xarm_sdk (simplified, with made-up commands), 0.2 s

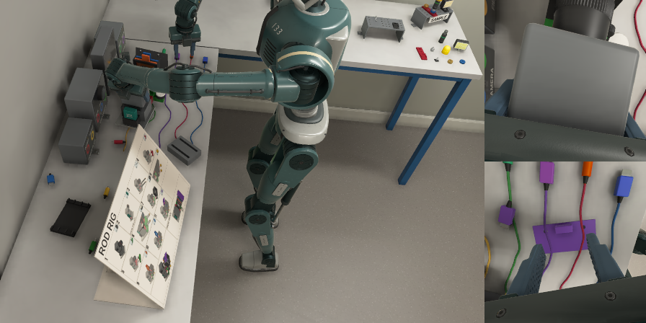R 423 -244 94, 3 -12 -99, -94 -34 1, 50. L 562 25 102, -8 -45 -89, -99 17 0, 82. Base. Camera 244 1196 1226, -5 -63 -77, -99 -5 10
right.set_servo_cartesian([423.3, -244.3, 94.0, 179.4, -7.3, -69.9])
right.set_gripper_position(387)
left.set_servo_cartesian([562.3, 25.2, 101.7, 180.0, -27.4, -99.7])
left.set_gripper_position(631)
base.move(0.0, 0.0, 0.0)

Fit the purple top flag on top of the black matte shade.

right.set_servo_cartesian([426.3, -241.7, 73.1, 179.8, -7.8, -75.3])
left.set_servo_cartesian([560.5, 21.1, 89.7, 179.9, -27.2, -99.7])
left.set_gripper_position(532)
